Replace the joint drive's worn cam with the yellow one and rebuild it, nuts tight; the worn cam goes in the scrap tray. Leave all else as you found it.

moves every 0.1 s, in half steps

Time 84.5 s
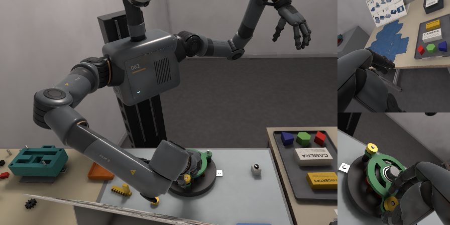C536 R498649367500600500536500593031t517523624i526571625m506571625r487541567e415583376 L609598486499600500446499584096t517513622i529394623m506393625r482393621e568625545

R499502499500494500500t500506500i500495500m500495500e506496500
R500502500500490500500t500505500i500495500m500495500e511494500
R500500500500480500500t500501499i500499500m500499500
R500500500500468500500t501509497i500497499m500498499r500500499
R501500501499440501500t502518494i499493497m500494497r500500497
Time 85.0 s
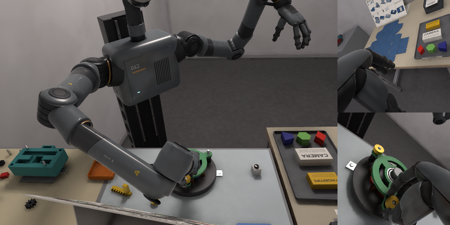C536 R497650367501600500521500598022t517527624i525566625m506566624r487541566e419583376 L609598486499600500446499584096t517513622i529394623m506393625r482393621e568625545

R503500503499414501500t502527490i499488496m500489495
R504500504499400501500t504535484i499484494m500484492r500500497
R503498506499396501500t504537482i499483494m500483492r500500497
R501498507499396501500t504538482i499483494r500500497
R502498509497398503500t503537483m500484493r500500497
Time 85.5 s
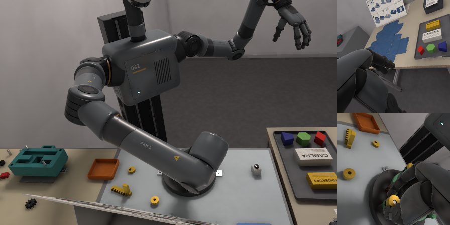C536 R497650366501600500438500579017t518530623i525563623m506564623r487541561e438583378 L609599485499600501446499584096t517513622i529394623m506393625r482393621e568625545

R502498509497396503500t502534485i499486495m500485494r500500497e540468517
R501498510499396501500t501530487i499488496m500487495e525460515
R501498510499398501500t501527490i499490497m500489496r500501498
R501498510499398501500t500524491i499492497m500491496r500501498
R500498508499396501500t500522492i499492497m500492497
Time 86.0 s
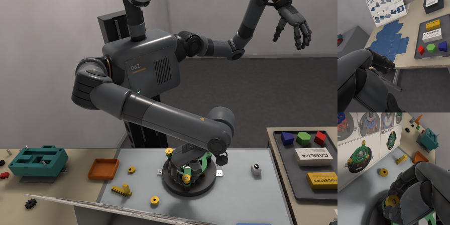C536 R498650366501600500400501496017t518530623i525564624m506564623r487541558e443573381 L609599486499600500446499584096t517513622i529394623m506393625r482393621e568625545

R498498507499396501500t499519494i499491498m500493498r500501499
R497498506499396501500i499490497m500492497
R497498506499398501500t499522493i499488497m500491497e453458505
R497500506499398501500t499521492i499489496
R496500504499396501500t500521493i499489497
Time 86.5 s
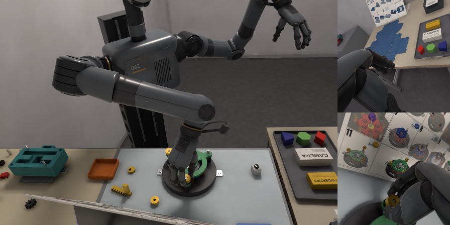C536 R498650366500600500445500416018t517531623i525565624m506565624r486542557e432563382 L609599486499600500446499584096t517513622i529394623m506393625r482393621e568625545

R496498504500396500500t500519493
R496498501500398500500
R496498501499398499500e408494506
R496498501499398499500
R497498500499404499500
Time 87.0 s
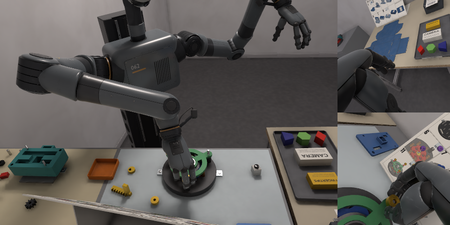C536 R498650367500600500536500407018t516531623i525565624m506565624r486542557e409561383 L609598486499600500446499584096t517513622i529394623m506393625r482393621e568625545

R497500500499408499500
R499498499499434499500
R497498497499468499500
Rt502518494i499491497
R499500499501500499500
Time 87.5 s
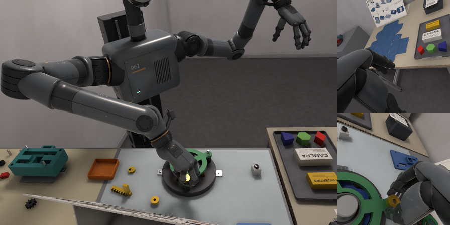C536 R498650367499600499575500434018t516531623i525565624m506565624r486542557e398564384 L609599486499600500446499584096t517513622i529394623m506393625r482393621e568625545

hold
Rt502512497i500494498m500493497
Rt501510497i500495498m500494497
R500500500
Rt501509498i500496499m500496498
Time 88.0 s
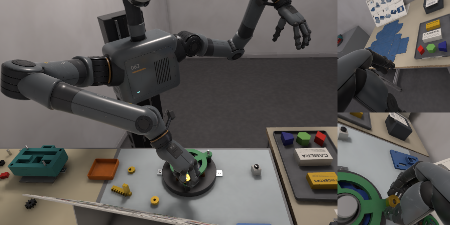C536 R498650367500600500575500434019t516530623i525565624m506565624r486542557e398564384 L609599486499600500446499584096t517513622i529394623m506393625r482393621e568625545

Rt501511497i500495499m500495498
R499492501t501514496i500494499m500494498
R500484503i500493498m500493498
R501478501t501514496i499492498
R500476500
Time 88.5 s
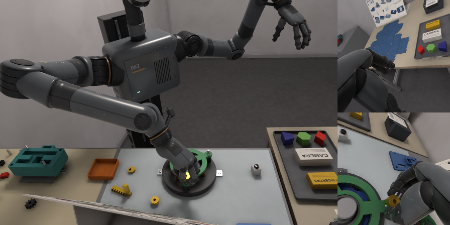C536 R498647367500600500575500434018t516530623i525565624m506565624r486542557e397563385 L609598486499600500446499584096t517513622i529394623m506393625r482393621e568625545

R500480500e497490506
Rt501513496i500493498e501492504
Rt501512497
Ri500494498
Rm500494498
